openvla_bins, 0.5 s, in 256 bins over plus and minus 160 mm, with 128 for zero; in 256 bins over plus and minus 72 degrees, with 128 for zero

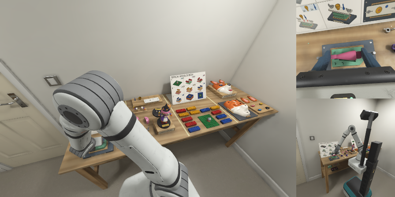R -343 280 652, -20 28 94, 96 -11 24, 77. Base. Camera 715, 0 -78 -63

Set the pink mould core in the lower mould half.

128 132 131 128 128 128 167 128 128 128
